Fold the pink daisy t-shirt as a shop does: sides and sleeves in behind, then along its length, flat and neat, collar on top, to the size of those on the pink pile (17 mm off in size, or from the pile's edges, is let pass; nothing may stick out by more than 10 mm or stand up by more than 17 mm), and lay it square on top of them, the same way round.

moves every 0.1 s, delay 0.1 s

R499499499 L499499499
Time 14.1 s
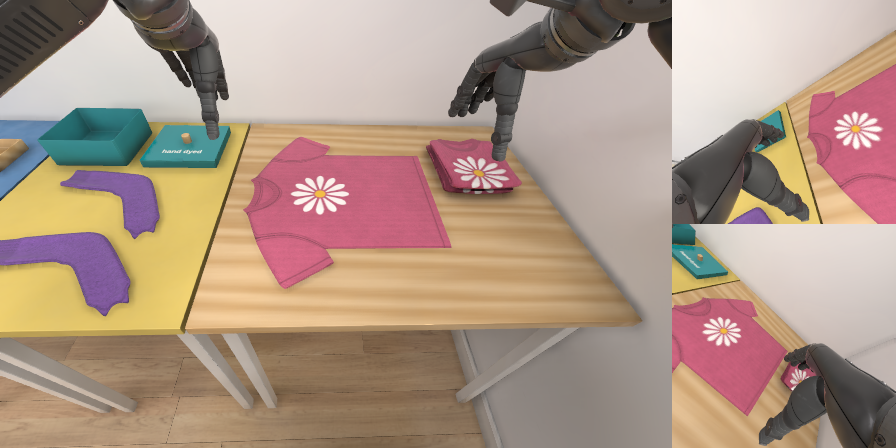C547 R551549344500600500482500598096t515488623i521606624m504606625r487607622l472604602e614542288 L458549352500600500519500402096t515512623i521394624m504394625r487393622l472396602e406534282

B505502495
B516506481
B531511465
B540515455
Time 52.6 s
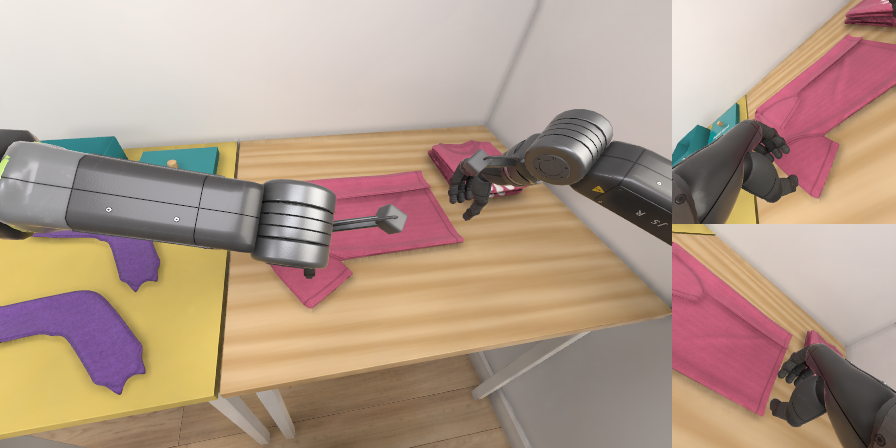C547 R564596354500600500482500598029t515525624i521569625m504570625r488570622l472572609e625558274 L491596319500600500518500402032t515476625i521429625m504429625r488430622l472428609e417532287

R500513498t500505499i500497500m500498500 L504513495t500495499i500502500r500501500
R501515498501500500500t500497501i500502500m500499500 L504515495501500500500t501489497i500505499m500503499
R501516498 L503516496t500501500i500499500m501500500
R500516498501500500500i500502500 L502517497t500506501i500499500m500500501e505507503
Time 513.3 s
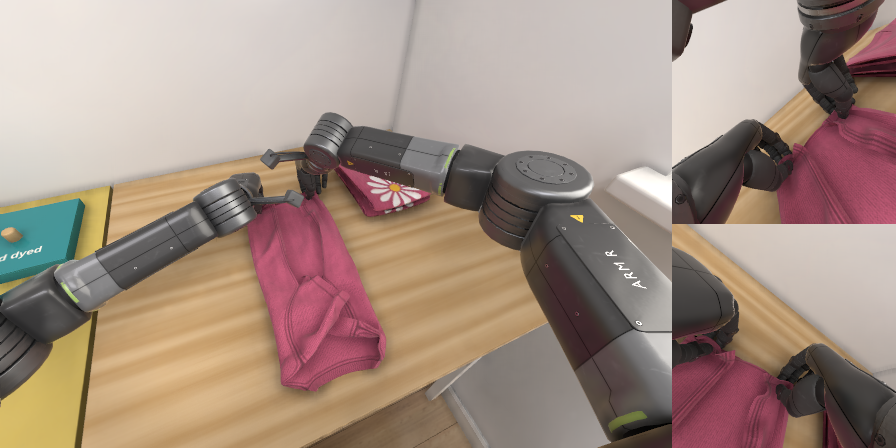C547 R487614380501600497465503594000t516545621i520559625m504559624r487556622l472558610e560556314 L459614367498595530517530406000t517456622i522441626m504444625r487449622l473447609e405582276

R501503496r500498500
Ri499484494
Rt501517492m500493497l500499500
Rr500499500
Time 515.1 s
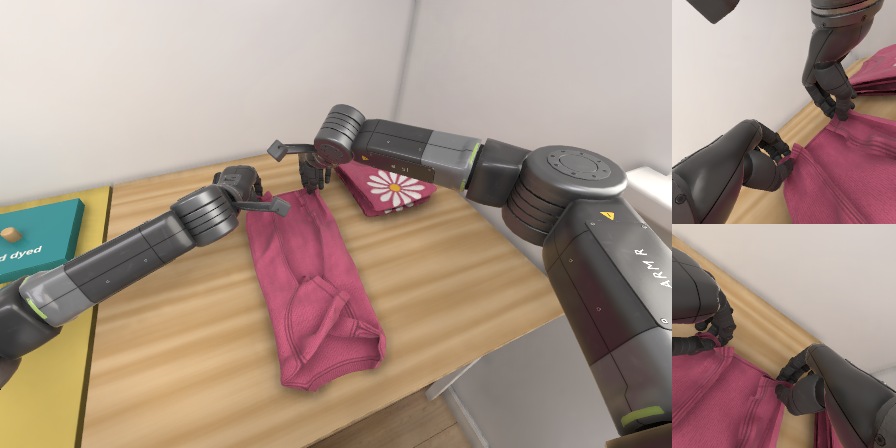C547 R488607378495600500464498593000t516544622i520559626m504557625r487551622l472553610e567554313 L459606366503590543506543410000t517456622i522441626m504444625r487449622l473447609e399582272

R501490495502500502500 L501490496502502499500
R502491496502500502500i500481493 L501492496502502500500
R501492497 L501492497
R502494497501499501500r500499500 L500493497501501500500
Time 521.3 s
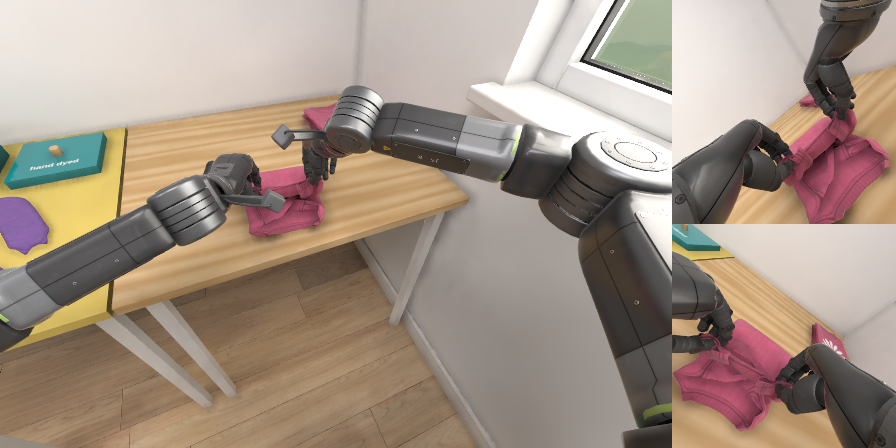C547 R491595372491599505464492593000t517545622i521559626m504555625r487550622l473552610e575549313 L461595361506589546503546411000t517456622i522441626m504444625r487449622l473447609e395578272

hold
hold
hold
hold
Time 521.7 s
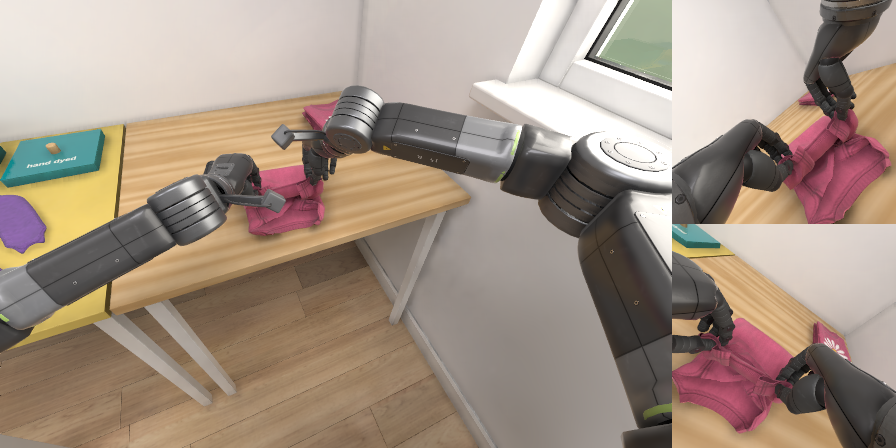C547 R491596371491600504464493593000t517545622i521559626m504555625r487550622l473552610e576548311 L461596360506589545503545411000t517456622i522441626m504444625r487449622l473447609e396578270

hold
hold
hold
hold
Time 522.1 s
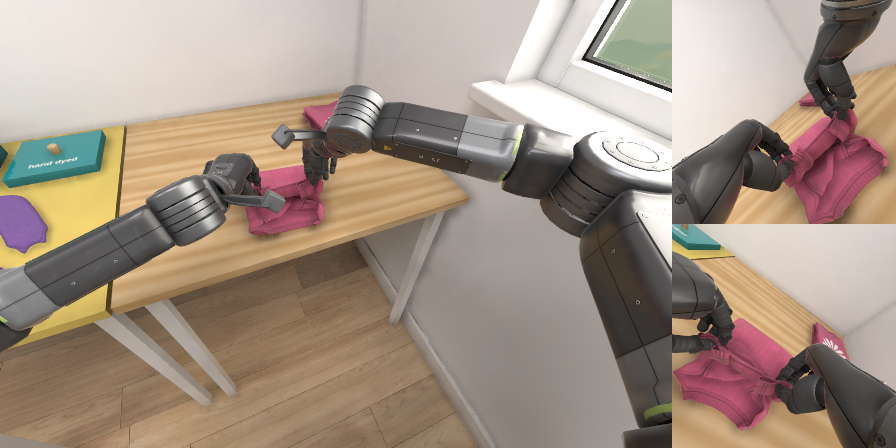C547 R491595371491599504464493593000t517545622i521559626m504555625r487550622l473552610e576548312 L461595360506589546503546411000t517456622i522441626m504444625r487449622l473447609e395578270

hold
hold
R499496502501500500500 L499496502501500500500
R498493506 L497493506
R496489509502500501500 L496489509502500500500
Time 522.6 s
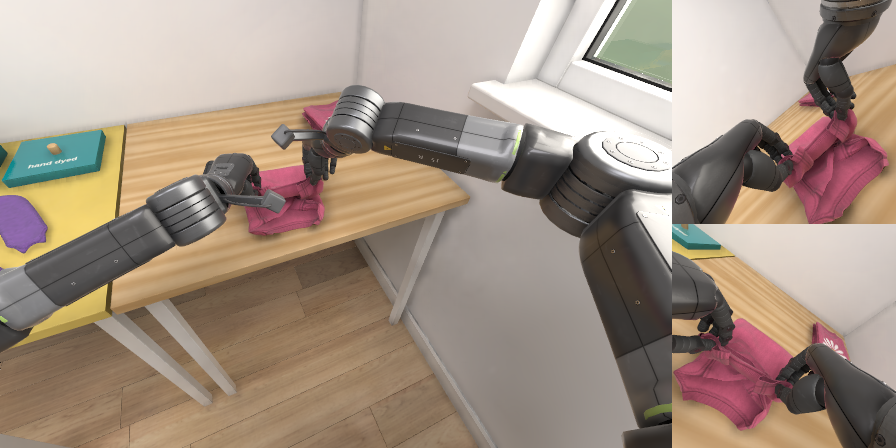C547 R491595371491599505464492593000t517545622i521559626m504555625r487550622l473552610e576548312 L461595360506589546503546411000t517456622i522441626m504444625r487449622l473447609e395578270

R496488510502500501500 L496488510502500500500
R496486512503500501500 L496486512503500501500
R495486513503500501500 L495485513503500501500
R494485514504500501500 L494485514503500500500
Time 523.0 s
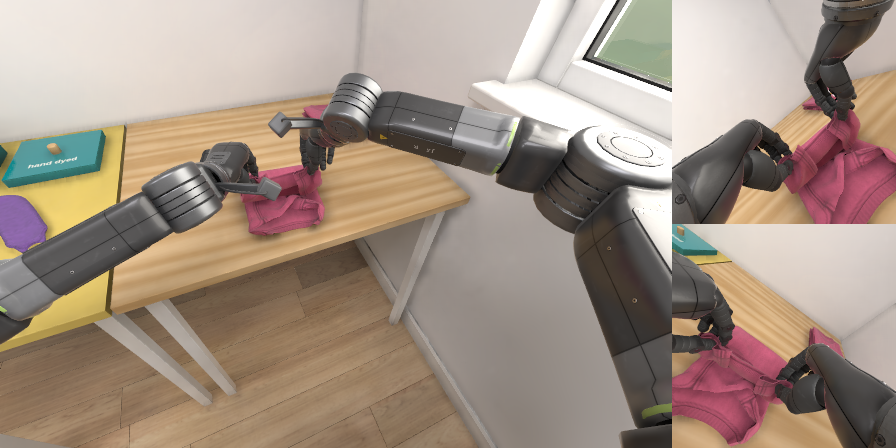C547 R489591376490599507464490593000t517545622i521559626m504555625r487550622l473552610e574547312 L459591365506588548503548412000t517456622i522441626m504444625r487449622l473447609e396576272

R494484515504500502500 L494485515503500500500
R494483516504500502500 L494483516504500500500
R494483516504500502500 L494482517504500500500
R494482517504500501500 L493482517504500500500
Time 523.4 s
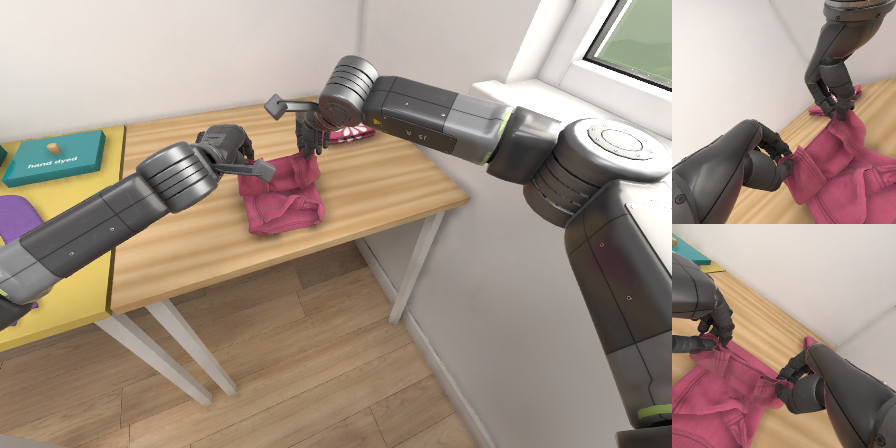C547 R487585382488599512464485592000t517545622i521559626m504555625r487550622l473552610e570545313 L457585371505586551503551414000t517456622i522441626m504444625r487449622l473447609e397574273

R493481517504500502500 L493482517504500501500e503490506
R494482517504500502500 L493482517504500500500e504489506
R494482516505500502500 L494482517504500500500
R495482517505500501500 L494482517504500500500
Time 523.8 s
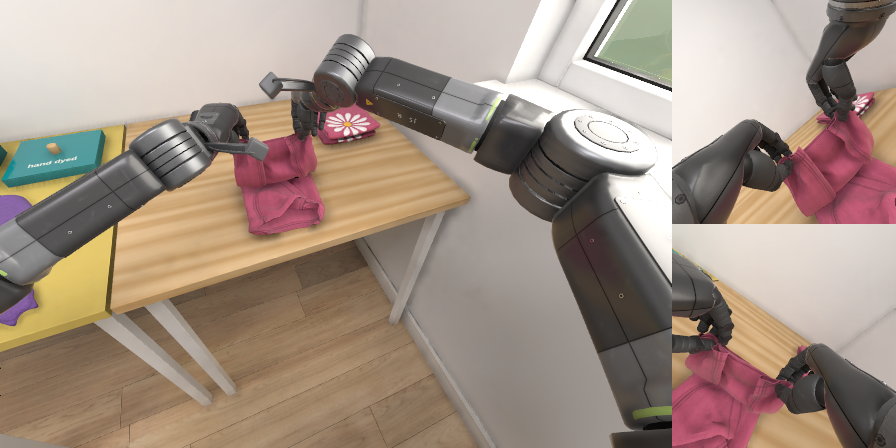C547 R484579389486598516464480591000t517545622i521559626m503555625r487550622l473552610e565543313 L454579378505583556503556417000t517456622i522441626m504444625r487449622l473447609e398570275

R494484516505500501500 L495485516504500501500
R494487516504500502500 L494487516504500500500
R494489515504500502500 L494489515503500500500
R495491515 L494491514503500500500
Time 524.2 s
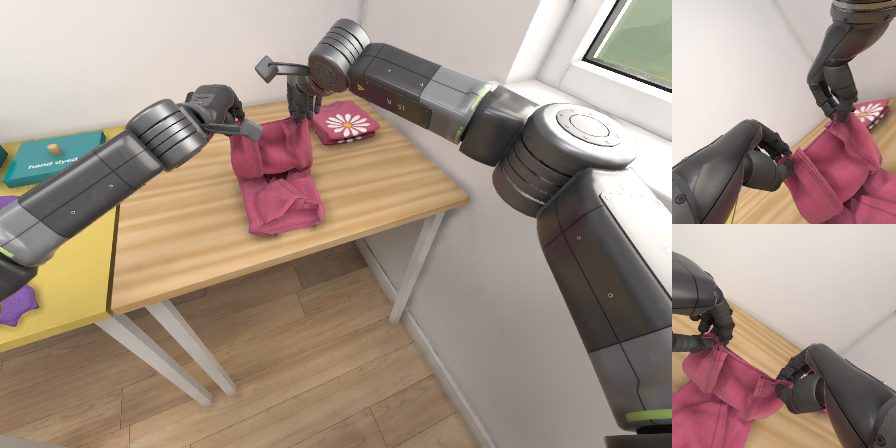C547 R481573396484596522464474590000t517545622i521559626m503555625r487550622l473552610e559542314 L452573385505580560502560420000t517456622i522441626m504444625r487449622l473447609e400568278

R495493513503500501500 L495492514503500500500
R496494512 L495495513
R497496510502501501500 L496496511502500500500
R498497506 L498497506
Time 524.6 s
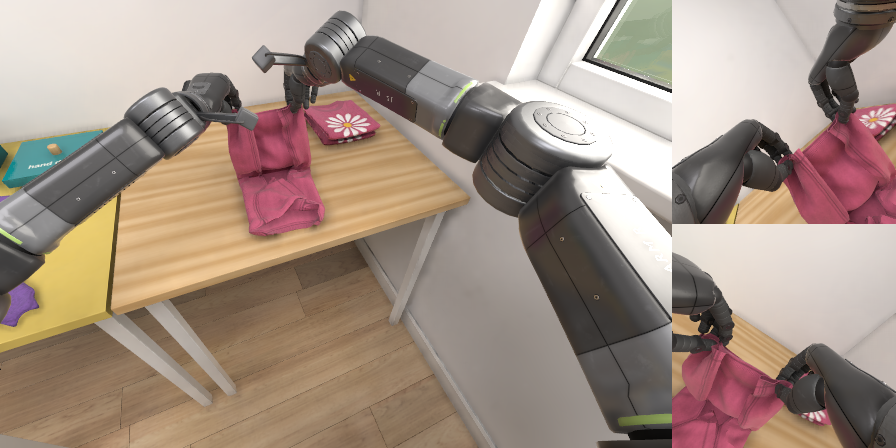C547 R479571402483595525465470589000t517545622i521559626m503555625r487550622l473552610e553542314 L450571391505578562502562422000t517456622i522441626m504444625r487449622l473447609e402567279

hold
R500499499501500500500
hold
hold
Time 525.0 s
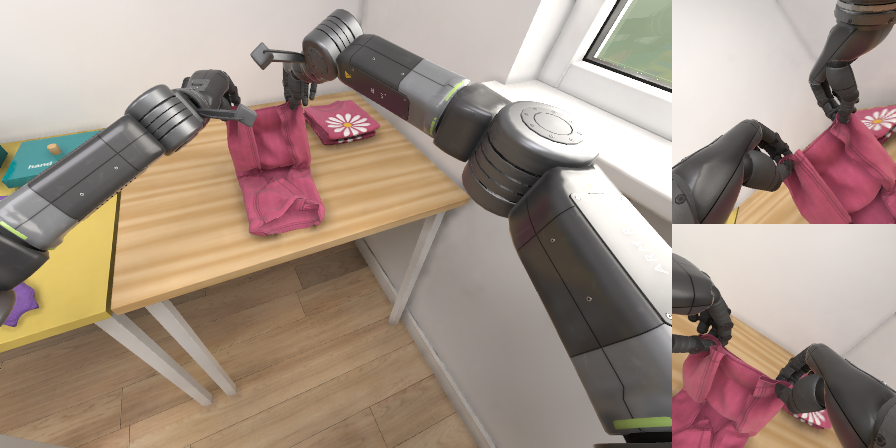C547 R479570404482595526466469589000t517545622i521559626m503555625r487550622l473552610e551542313 L449570393505578563502563422000t517456622i522441626m504444625r487449622l473447609e403566280

hold
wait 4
R502501495 L502500496
R503503492499499500500 L503503493
R505506489 L504505490499499500500
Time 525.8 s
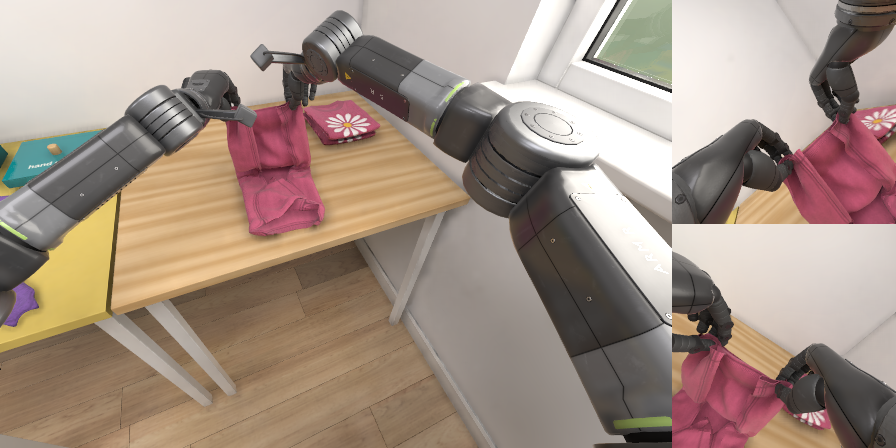C547 R479571404482595527466469589000t517545622i521559626m503555625r487550622l473552610e552542313 L449570393505578563502563422000t517456622i522441626m504444625r487449622l473447609e403567280

R505506488 L505507488
R505508487499500499500 L506508487e496504497
R505509486 L505510486499500500500
R505511485 L505510486
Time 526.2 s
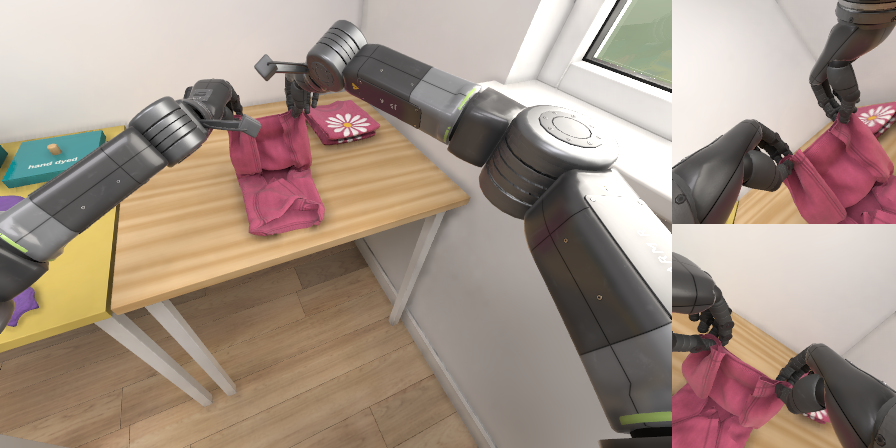C547 R480573400483595525465470589000t517545622i521559626m503555625r487550622l473552610e557543314 L450573389504578562503562422000t517456622i522441626m504444625r487449622l473447609e401569278

R506512485499500500500 L505512485
R506514484 L506514484499500500500
R506515484499500500500 L506515484
R506515484499500500500 L506514484
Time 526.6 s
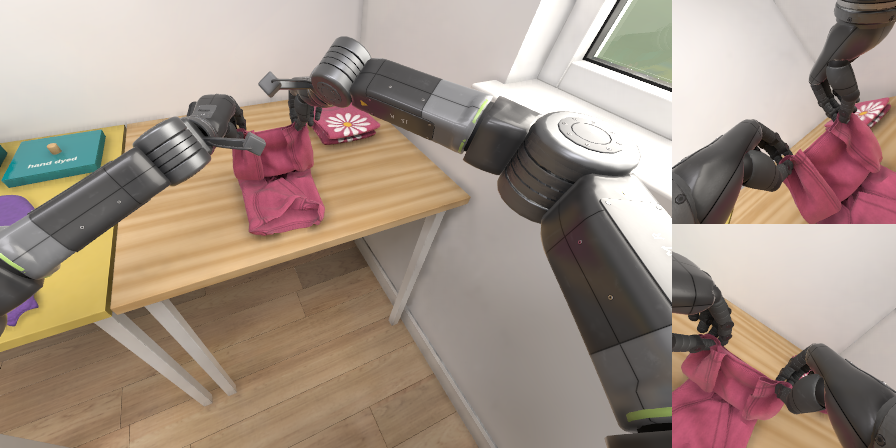C547 R482578394483596524465471589000t517545622i521559626m503555625r487550622l473552610e563545313 L453578383505579561503561421000t517456622i522441626m504444625r487449622l473447609e399572276

R506515483 L506515484499501500500
R506515483499500500500r500499500 L506515483
R506515483499500499500 L506515483
R506515484 L506515483499500500500
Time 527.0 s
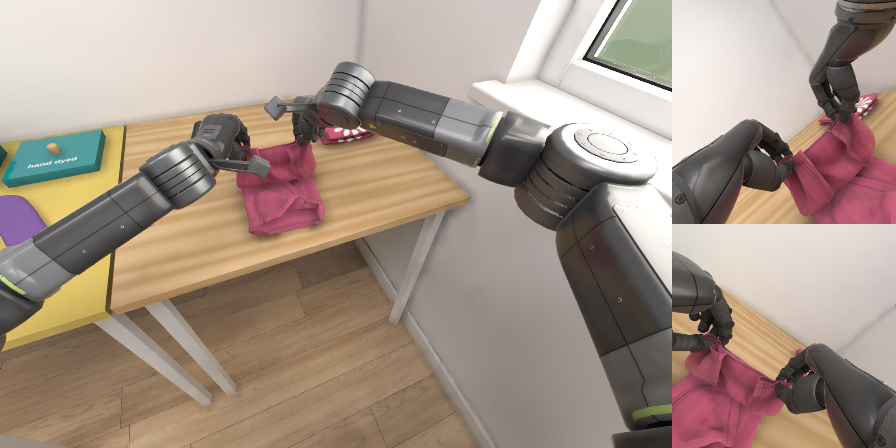C547 R484584389483596524465472589000t517545622i521559626m503555625r487550622l473552610e569547313 L454584378505579560503560420000t517456622i522441626m504444625r487449622l473447609e398576273

R506515484 L506515484
R506514484499500500500 L506514485e498507495
R506513485 L506513485
R505512486 L505512486
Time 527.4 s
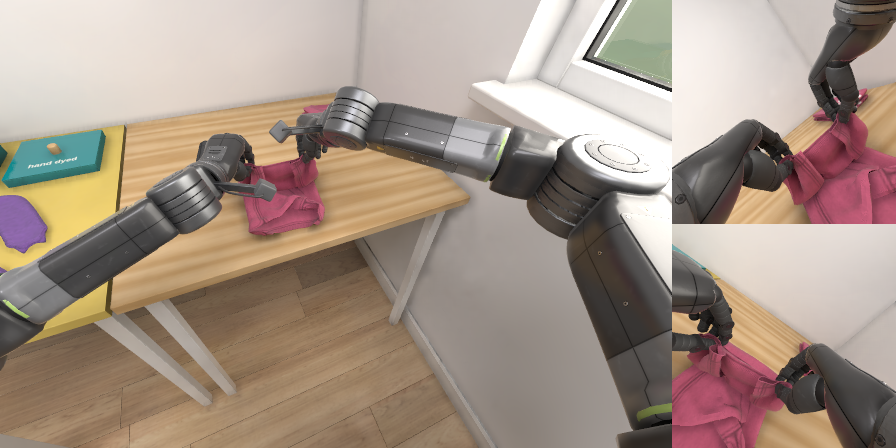C547 R487591382484596523464473589000t517545622i521559626m503555625r487549622l473552610e574550312 L457591371505580560503560420000t517456622i522441626m504444625r487449622l473447609e397581270

R505511487 L505512487499500500500
R504511487 L504511488
R504510488 L504510489
R503508490 L503508490
